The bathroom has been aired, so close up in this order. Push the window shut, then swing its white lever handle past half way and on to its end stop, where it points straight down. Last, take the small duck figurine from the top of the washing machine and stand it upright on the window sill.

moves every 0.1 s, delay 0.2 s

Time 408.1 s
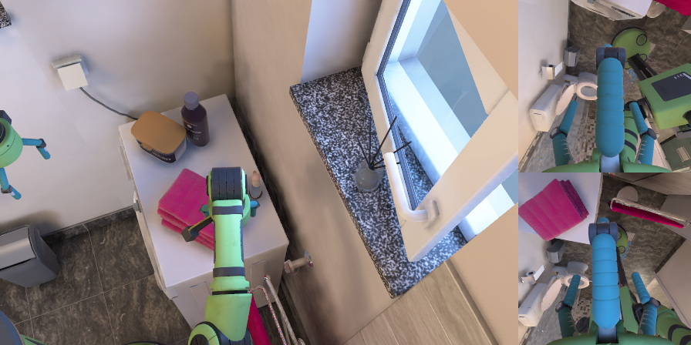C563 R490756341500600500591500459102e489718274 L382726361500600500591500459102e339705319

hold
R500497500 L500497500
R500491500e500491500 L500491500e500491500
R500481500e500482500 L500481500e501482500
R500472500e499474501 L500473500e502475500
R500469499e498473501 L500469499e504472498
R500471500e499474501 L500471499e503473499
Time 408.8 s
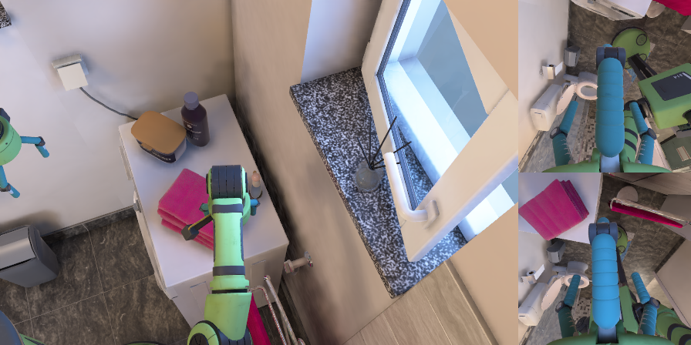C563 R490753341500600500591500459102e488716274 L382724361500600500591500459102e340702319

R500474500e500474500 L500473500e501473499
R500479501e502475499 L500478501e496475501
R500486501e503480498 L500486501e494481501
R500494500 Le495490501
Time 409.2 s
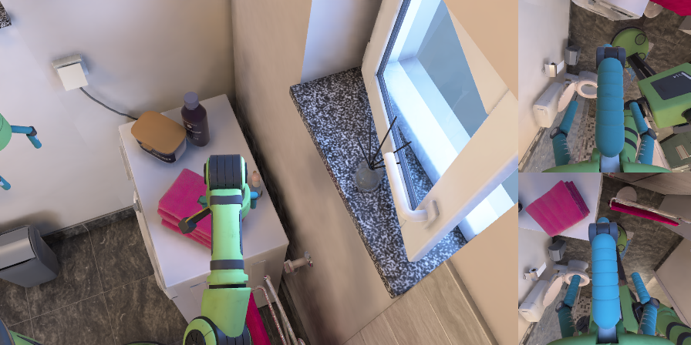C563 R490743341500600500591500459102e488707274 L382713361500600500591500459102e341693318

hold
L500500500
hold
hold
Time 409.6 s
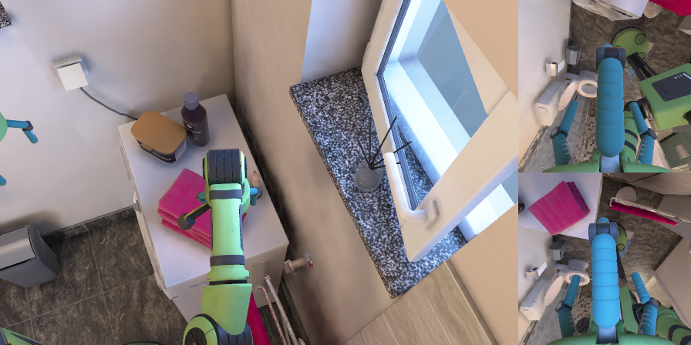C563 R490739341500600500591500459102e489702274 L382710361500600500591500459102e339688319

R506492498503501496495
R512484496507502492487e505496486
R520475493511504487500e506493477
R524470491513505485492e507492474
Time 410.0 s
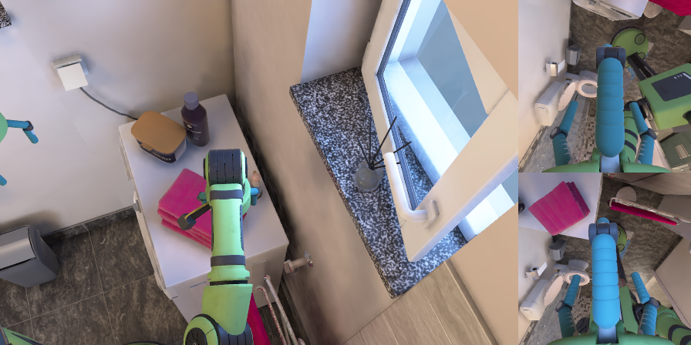C563 R491739341501600501591500459098e489702273 L382710361500600500591500459102e339688319

R526467490514505483500e506492472
R527466490514505483491e508495474
R527465491514505482500e506496474
R527465491514506482492e506497476
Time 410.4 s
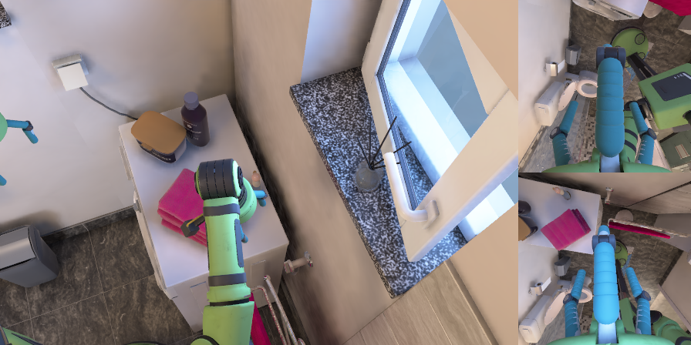C563 R498730338518597514588491454082e491699265 L382710361500600500591500459102e339688319

R527465491514506482500e506498477
R527466490514505483492e509502479
R527465490515505483500e508502479
R527465490515505483491e508504480
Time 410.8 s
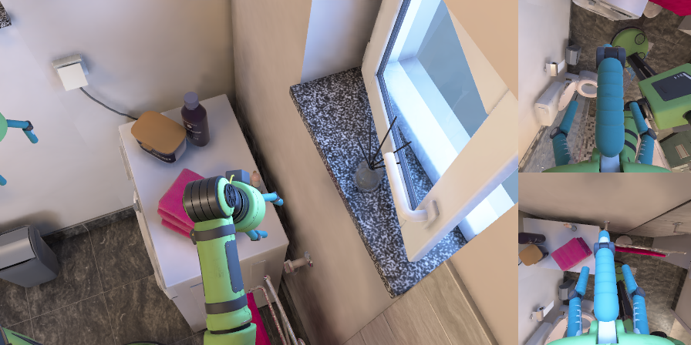C563 R508718335539588528582481446066e493698256 L382710361500600500591500459102e339688319

R526465490514505482500e508504482
R526465490514505482492e510507486
R526465490514505482500e510507486
R527465490514506483492e510508487
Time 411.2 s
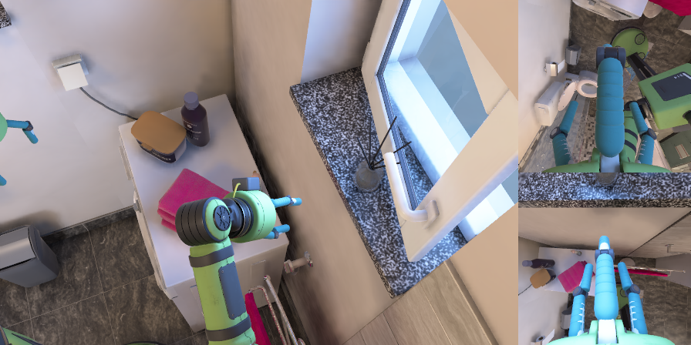C563 R517706331557572539574475437050e496699249 L382710361500600500591500459102e339688319

R527465490514506483500e510508488
R526464490515506482492e511511491
R526464490515505482500e512513492
R526464489514505482491e513515494
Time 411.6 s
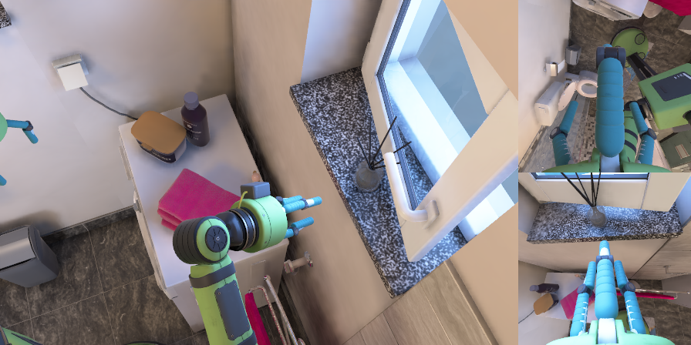C563 R526694328573552545564472428036e499702245 L382710361500600500591500459102e339688319

R526465489514505483500e512513494
R525465489514505482492e511513495
R525464489515506482500
R525464488515506482494
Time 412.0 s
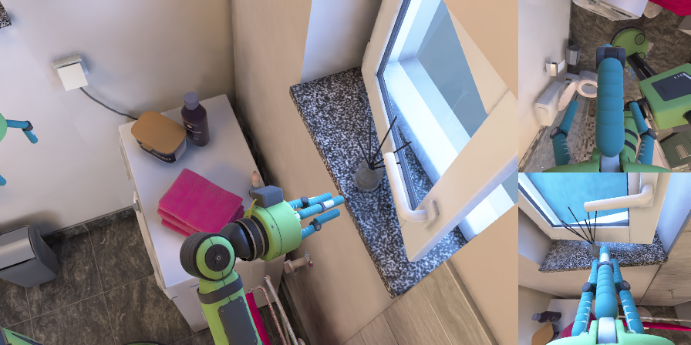C563 R535681324584527547553473420020e504706243 L382710361500600500591500459102e339688319

R526464489514505482500
R529466489514505483495
R536469491512505485500
R543475494511504487500
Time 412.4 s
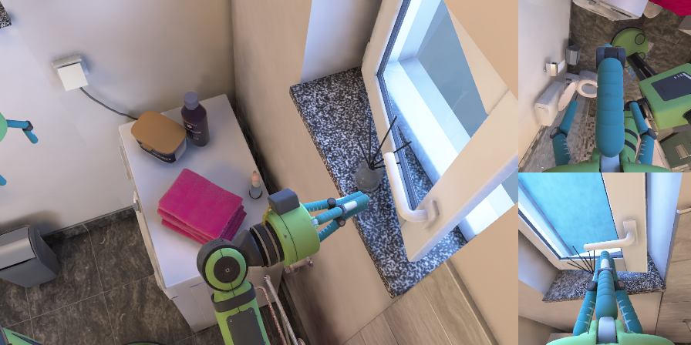C563 R544669320590501544542477412004e506710240 L382710361500600500591500459102e339688319

R548484498
R549493503503501495500
R547498505
R543501506
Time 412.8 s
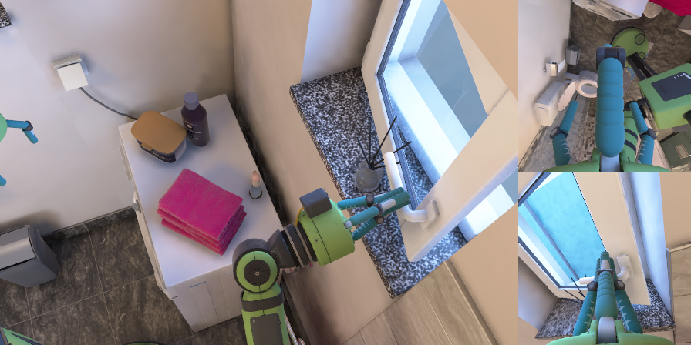C563 R557659318591481538535483408002e509713241 L382710361500600500591500459102e339688319

R540501507
R539502508
R539502509
R538502510
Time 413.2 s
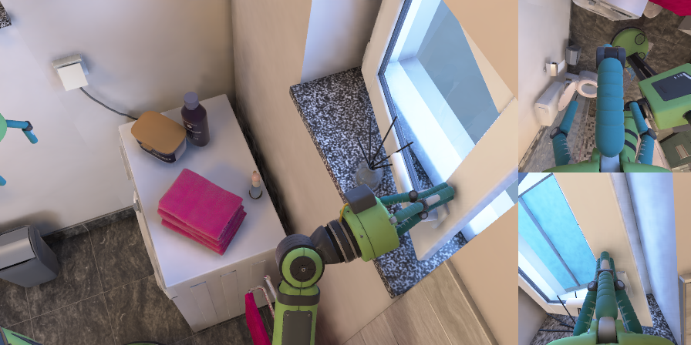C563 R572658319590479537534483408002e509714244 L382710361500600500591500459102e339688319

R535501510
R530501509
R523500508
R516500506
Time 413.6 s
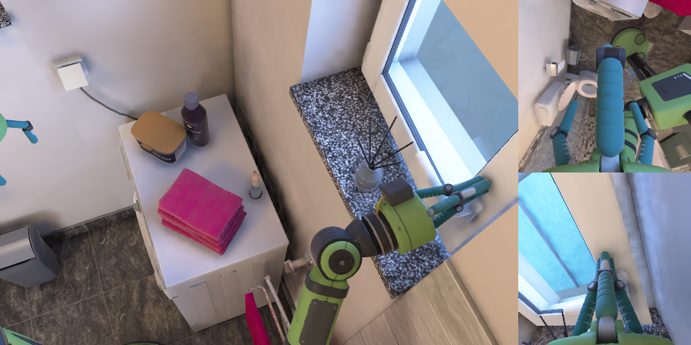C563 R585659322590479537534482408002e508713252 L382710361500600500591500459102e339688319

R509500504
hold
hold
hold
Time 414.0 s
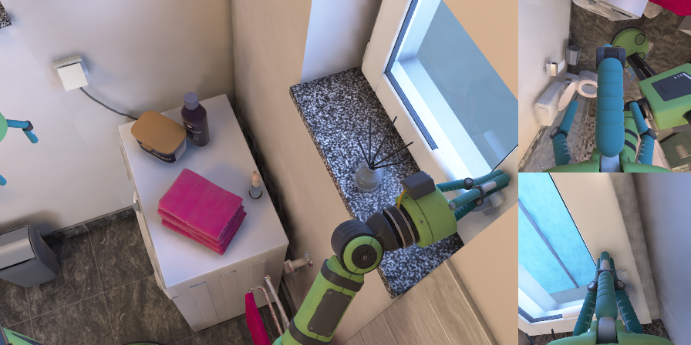C563 R592659325590479538534482408002e506713259 L382710361500600500591500459102e339688319

hold
R491501504
R480504509500500501500
R475511516499500503500
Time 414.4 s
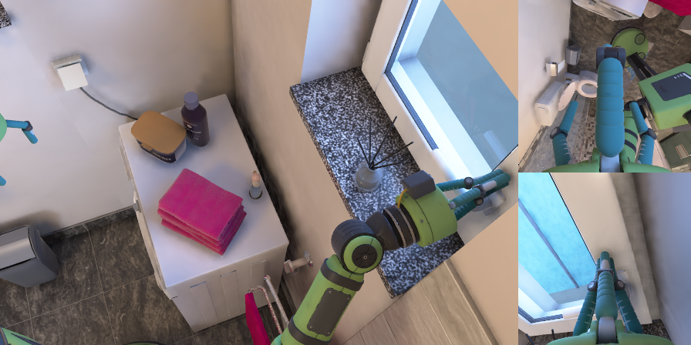C563 R592659325590479538534482408002e506713259 L382710361500600500591500459102e339688319

R478519519499500504500
R484526520498500506500
R491530518497500507500
R498532512497500507500
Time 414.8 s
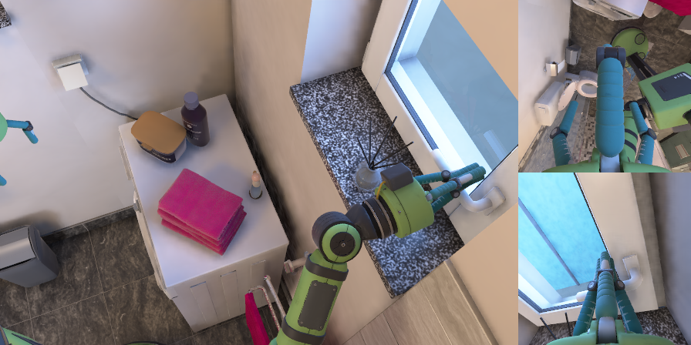C563 R584663330591482538535483408002e507713257 L382710361500600500591500459102e339688319

R501531506497500507500
R504533501497500508500
R506533498497500507500
R509532494498500505500
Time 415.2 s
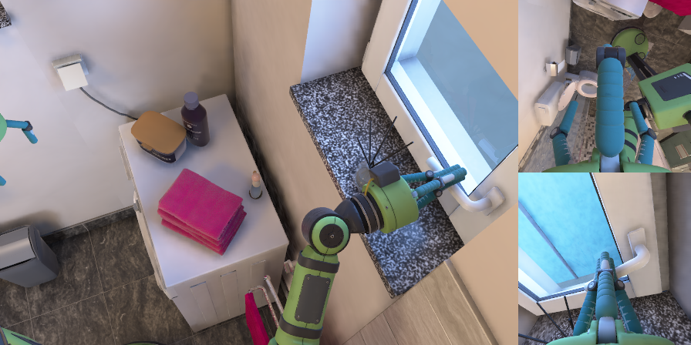C563 R583673333592490538536483408002e508715257 L382710360500600500591500459102e339688319

R510530490
R512525485499500502500e510511478
R513520482
R512513481
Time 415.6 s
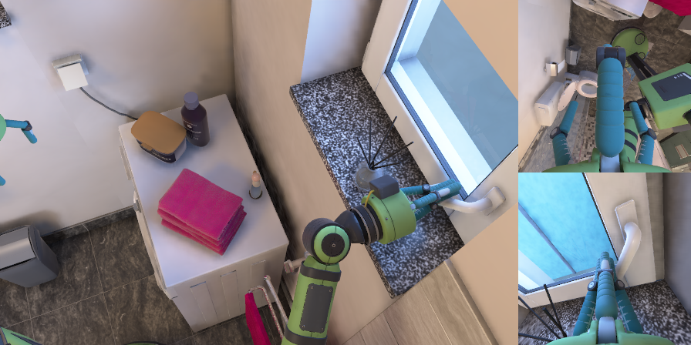C563 R584682331592496538537483409002e511719253 L382710361500600500591500459102e339688319

R510510483
hold
hold
hold
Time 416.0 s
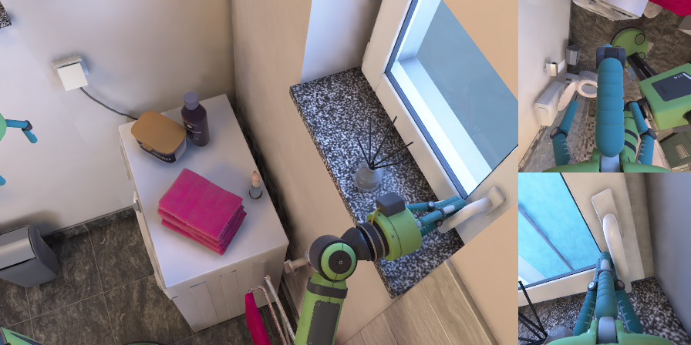C563 R587687326592497538537482409002e514722246 L382710361500600500591500460102e339688319

hold
hold
R497499504
R489499509
R472499504
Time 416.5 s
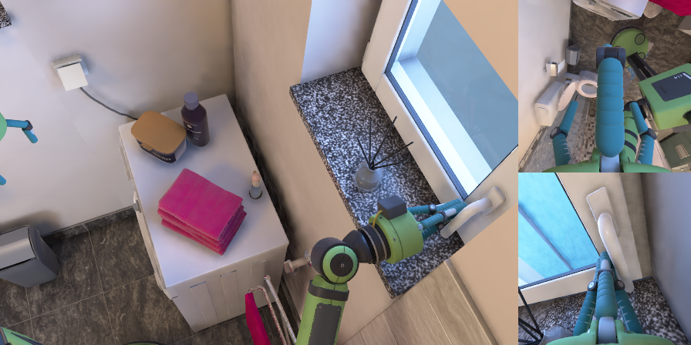C563 R587687325592497538537482409002e514723245 L382710361500600500591500459102e339688319

R455498494
R443498483
R438498478
R437502479500499501500
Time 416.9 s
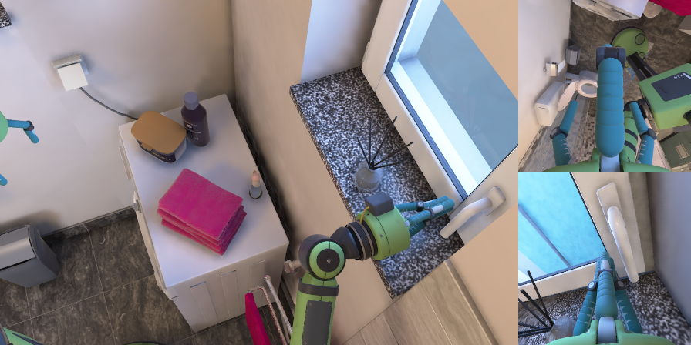C563 R580688326592497538537482409002e514722244 L383710361500600500591500459102e339688319

R439507485498497501510
R445520502495493503505e499499490
R453531519492489504507
R461541533489486505500
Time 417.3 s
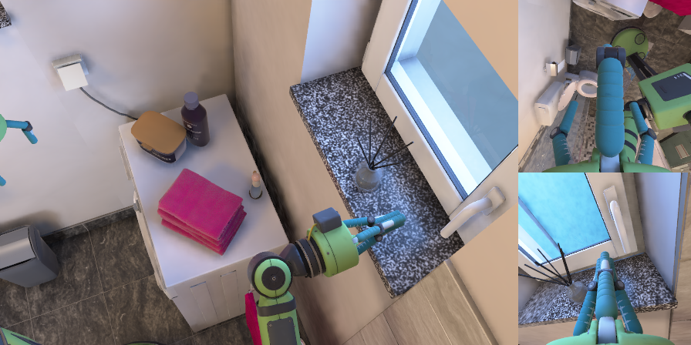C563 R559688320592497540539482410002e515724236 L382710360500600500591500459102e339688319

R466545539489483505505
R470548541489482505500
R472549540490481505505
R473549540490481505500
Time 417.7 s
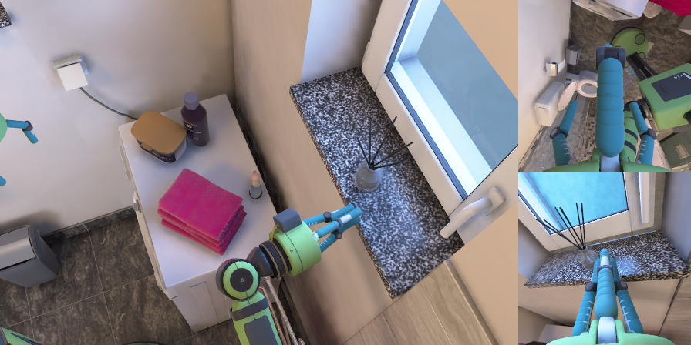C563 R544700328585506553553475419013e515724236 L382710361500600500591500459102e339688319

R473549540491480504504
R474549540491480504500e502506509
R474550540492480503505
R475551539492480503500
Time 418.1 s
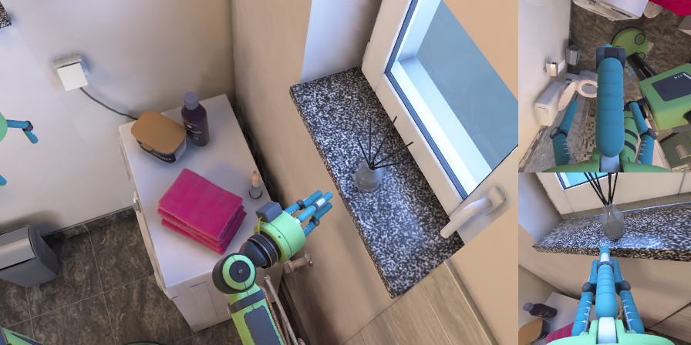C563 R535717342570517569570470436022e516727239 L382710361500600500591500459102e339688319

R476552539493480502505
R478552539493479502500
R479552539494479501504
R481553538494479501500
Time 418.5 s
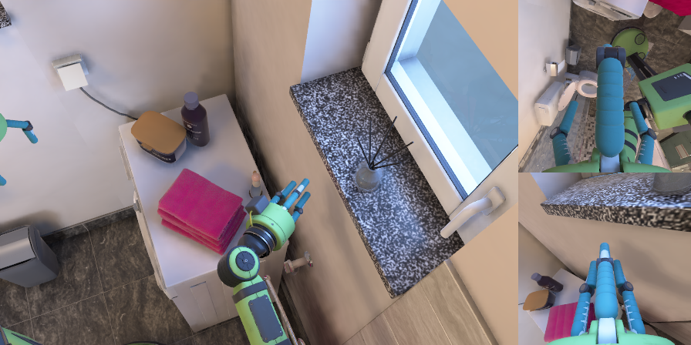C563 R526734356552527581584467457031e517730244 L382710361500600500591500459102e339688319

R482553537494479500505e500509522
R483554537494479499500e499509525
R483554537495479498505e497507528
R485555536495478497500
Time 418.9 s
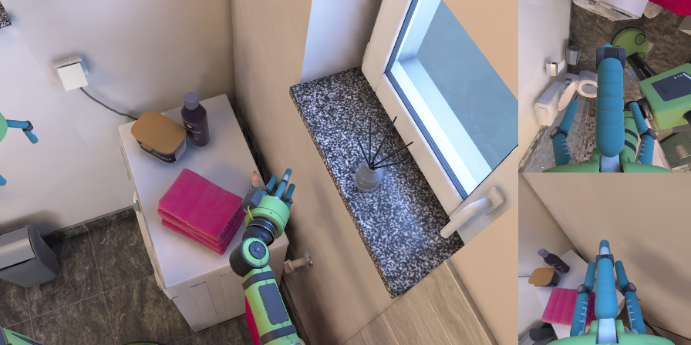C563 R519752369531534589592466481040e518734250 L382710361500600500591500459102e339688319

R486556536495478497505
R487557536495478496500
R489556536496479495505
R492554535497479494500e468495561
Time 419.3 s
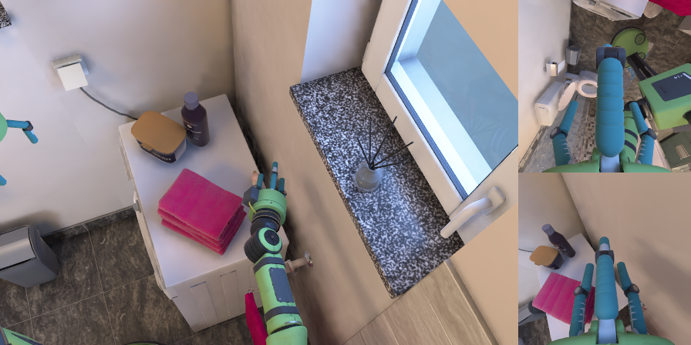C563 R513771382508539592593464507050e516736261 L382710361500600500591500459102e339688319

R494550533497480493500e470513558
R494546527496482493500e476527548
R495539521496486494500e481531537
R498525512498491496500
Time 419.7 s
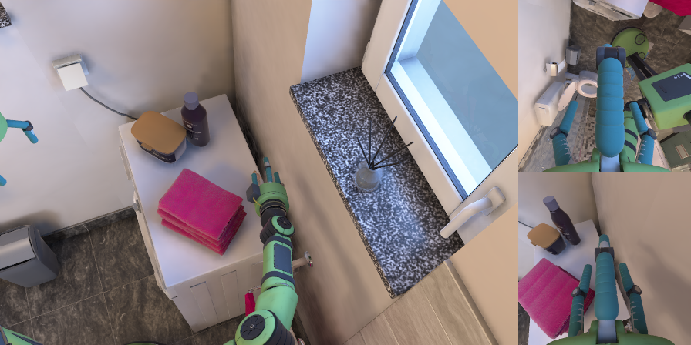C563 R510790394488543589586459531055e507735281 L382710361500600500591500459102e339688319

R499512505499496498503
hold
hold
hold
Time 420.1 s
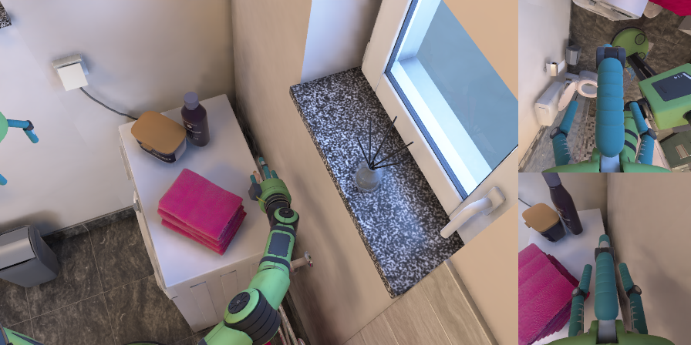C563 R509801400478547586578456544056e502743291 L383710361500600500591500459102e339688319

hold
R501500501
hold
hold
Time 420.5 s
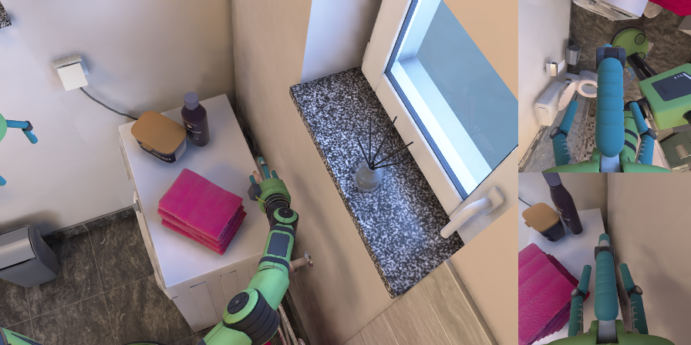C563 R509800399479547586578456544058e502743291 L382710361500600500591500459102e339688319

hold
hold
R500504500e500505500 L500504500e501504500
R500512500e500512500 L500512500e501512500
R500522500e500522500 L500521500e500521500
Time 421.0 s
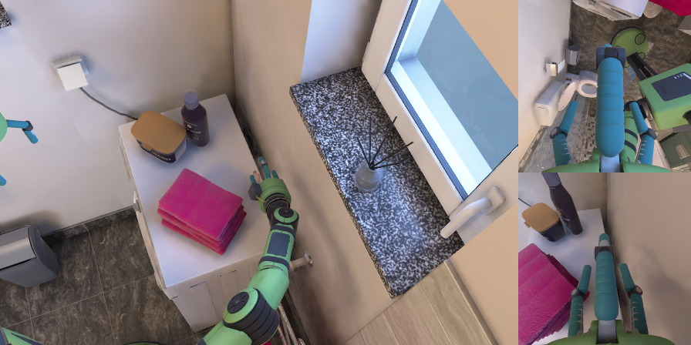C563 R509800400479547586578456544058e502743291 L382710361500600500591500459102e339688319

R500530500e501529500 L500529500e498526500
R500533500e501532500 L500533501e496528500
R501532500e501531500 L500532501e497528500
R500528500e500528500 L500529500e499527500
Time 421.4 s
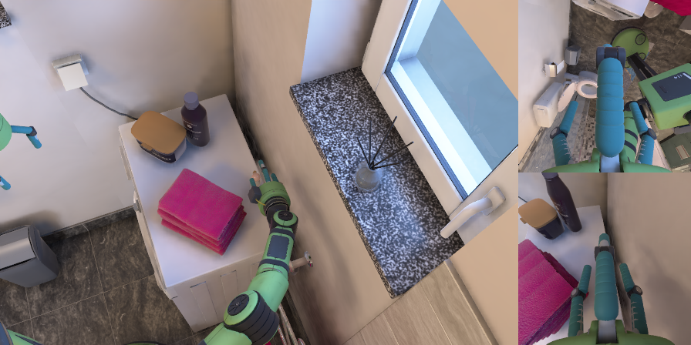C563 R509807400479547586578456544058e502749291 L382716361500600500591500459102e339694319

R500525500e500526500 L500526499e500527500
R500525500e500526500 L500525499e501527500
R500522500e499524500 L500522500e503526500
R500516500e499517500 L500516500e505521500
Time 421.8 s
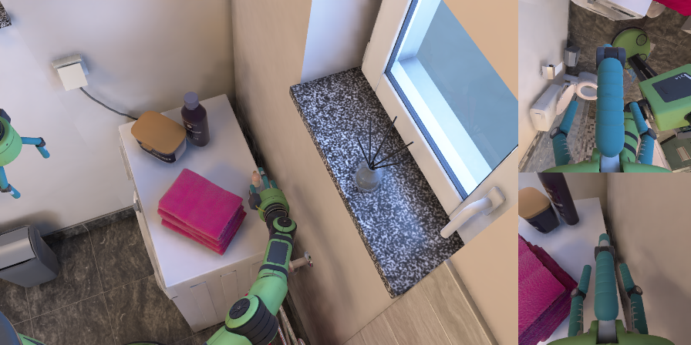C563 R509817400479547586578456544058e502759291 L382727361500600500591500460102e338703318

hold
hold
hold
L500500500
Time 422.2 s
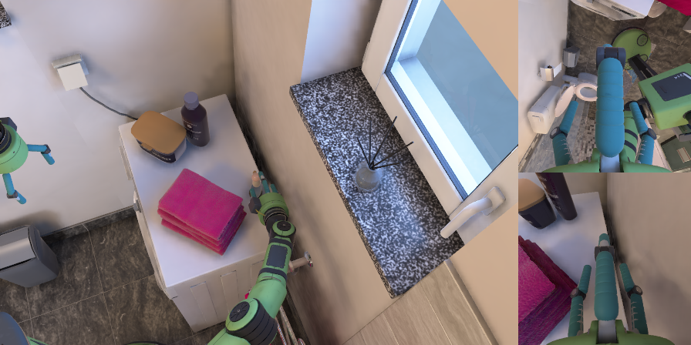C563 R509823400479547586578456544058e502766291 L382733361500600500591500459102e339711318

hold
hold
R496510508500500500497
R492519515500500501495
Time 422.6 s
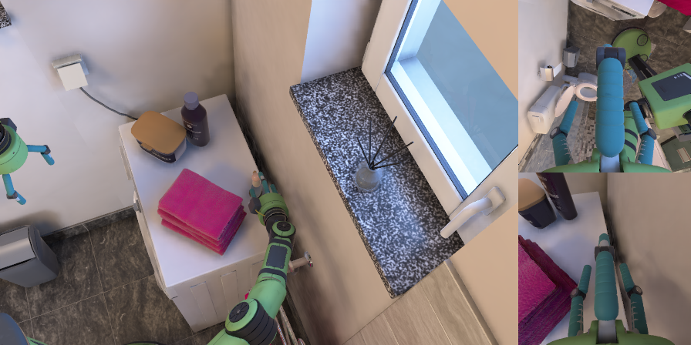C563 R509823399479547586578456544058e502766291 L382733361500600500591500459102e339711318

R488526522
R489526524
R492522523
R494517520
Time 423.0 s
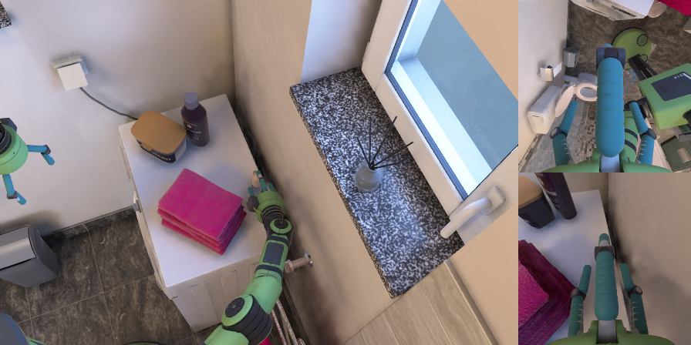C563 R507828403478547585578456544058e499771295 L382733361500600500591500459102e339711318

R497510513
hold
hold
R500502501500500499483
